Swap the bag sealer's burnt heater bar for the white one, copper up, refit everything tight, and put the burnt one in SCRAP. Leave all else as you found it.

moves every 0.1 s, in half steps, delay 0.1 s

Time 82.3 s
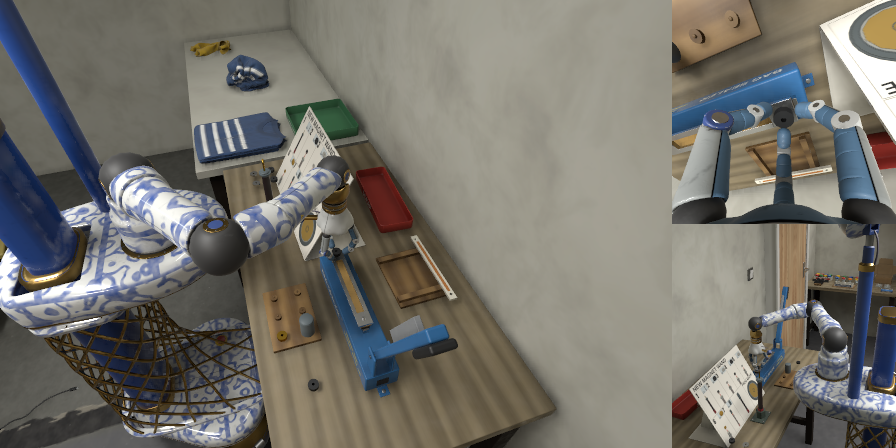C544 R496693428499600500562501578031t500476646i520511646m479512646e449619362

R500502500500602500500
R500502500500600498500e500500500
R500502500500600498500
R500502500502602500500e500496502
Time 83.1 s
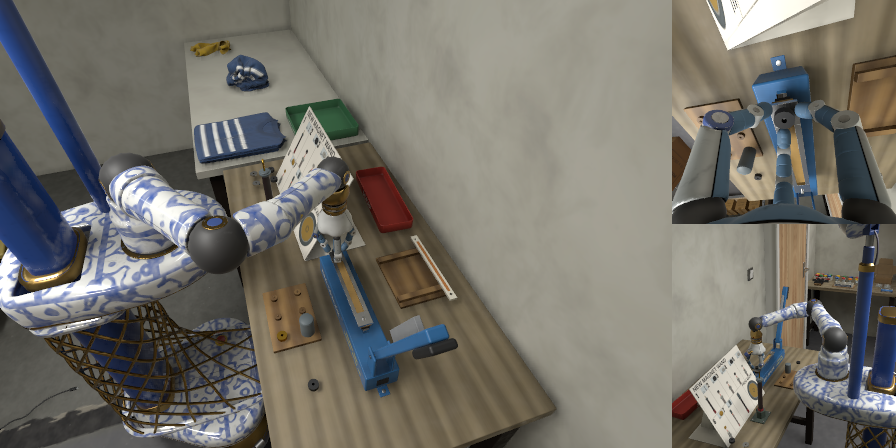C544 R496694428500600500591500458031t500476646i520511646m479512646e449618363

R500500500
Rt500502500i498499500m502499500
R498498500500498500500t500504500i496498500m503498500
Rt500504500m503498500
R500500500500496500500t500504500i496498500m504498500
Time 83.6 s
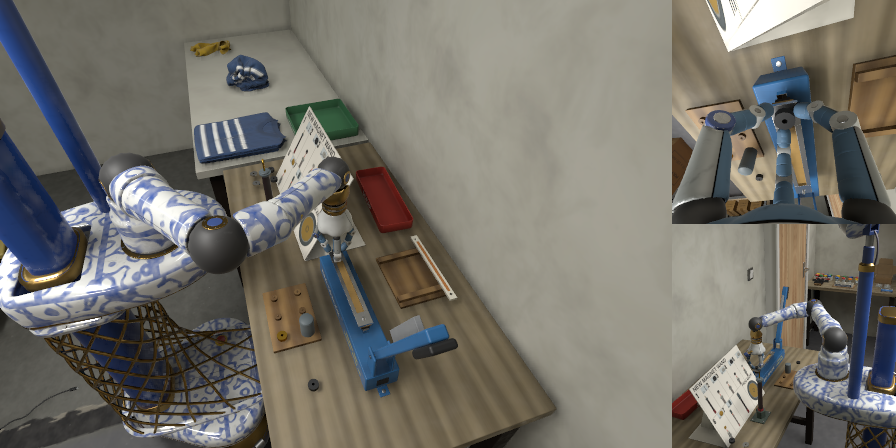C544 R496694428499600500591501458026t500479646i518510646m481511646e449618363

R500500500500492500500t500502500i499500500m501499500
R500500500500486500500t500503499i495497498m504498498
R500500500500474500500t500507497i490494495m509495495e500502500
R500498500500442500500t500511494i485491491m515492492e500508498
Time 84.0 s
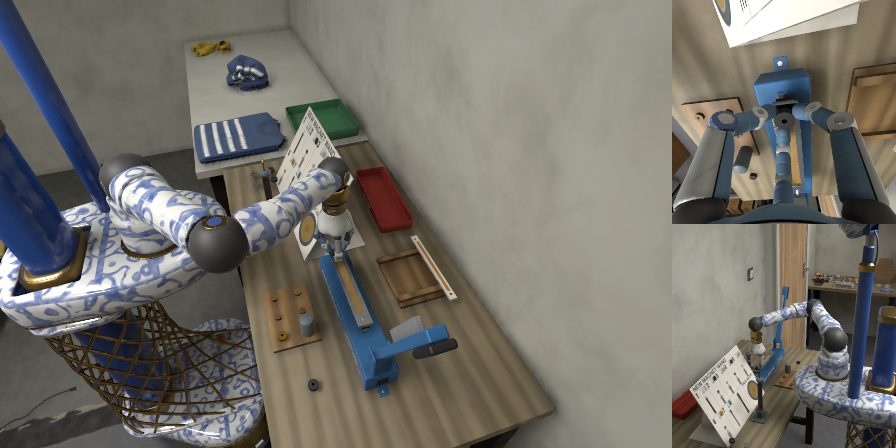C544 R496694428499600500594501466022t500481646i517510646m483509646e449618363

R500498500498412500500t500510495
R500498500498402500500t500510495i485491492m516493492e500500500
R500498500500400500500t500511495i485491492
R500498500500400502500e500508498
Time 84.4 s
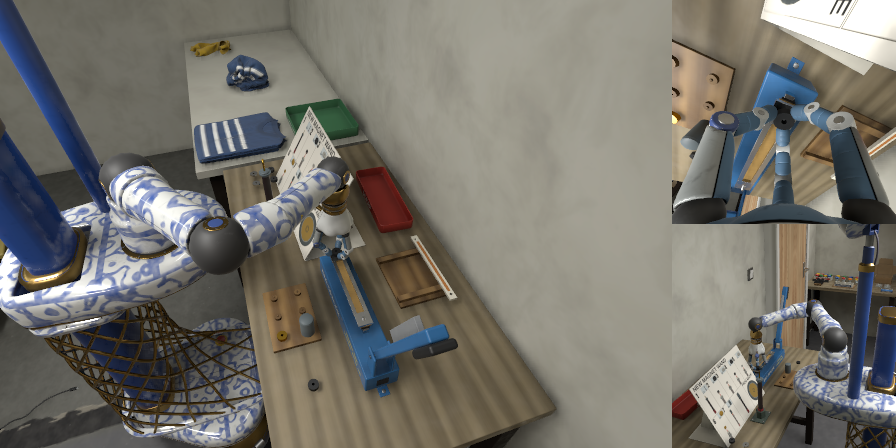C544 R496694428500600500595500530020t500483645i515509645m483508645e449618363

R500498500499398502500
R500498500498398500500m516493492e500500500
R500498500500400500500e500506500
R500498500500400502500
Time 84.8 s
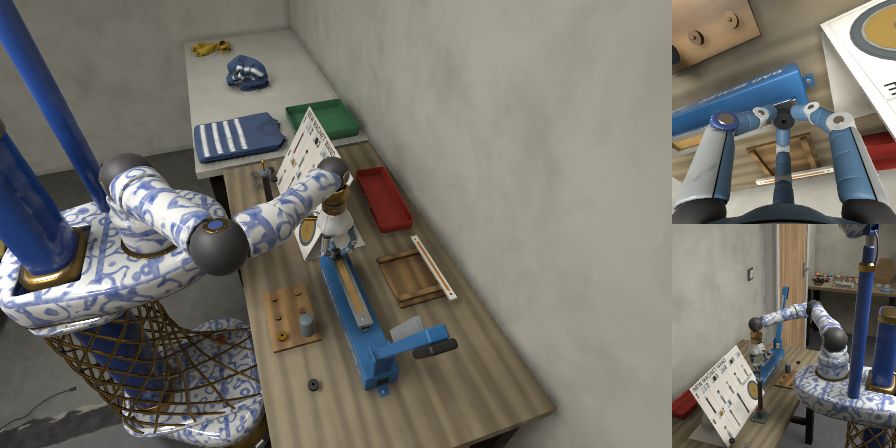C544 R496694428500600499547501588020t500483645i515508646m483508645e449619362

R500498500500398502500e500500500
R500498502498398500500e500508498
R500498502498398500500
R500498502500398500500e500500500
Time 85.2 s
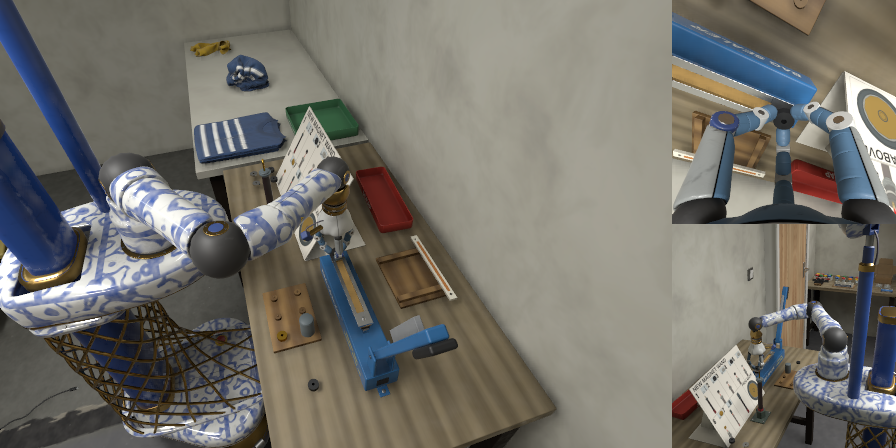C544 R496694428500600499471501596020t500482646i516508646m484508645e449620362

R500498500500400502500e500502500
R498498500499400502500e500502500
R498498500500398500500i484493491
R498498500500398500500e500504500
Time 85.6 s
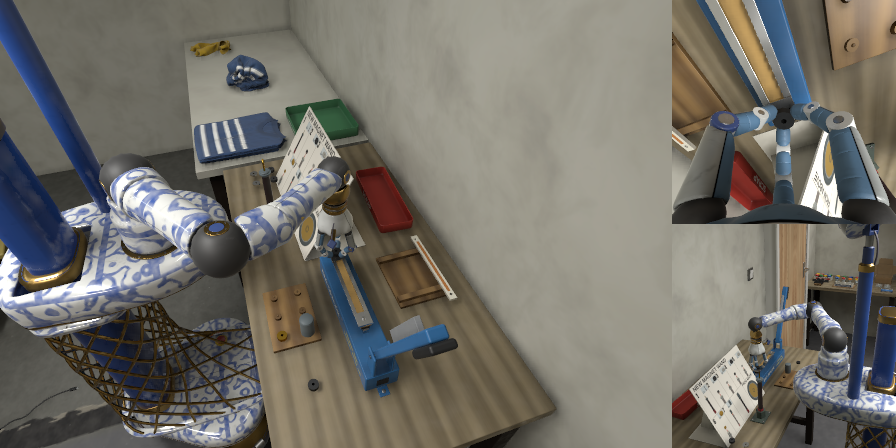C544 R496694428500600499412500548020t500482646i516508646m484508645e449620362

R498500500500400500500
R498500500500400502500e500502500
R498498500498398500500e500502500
R498498500498398500500e500502500
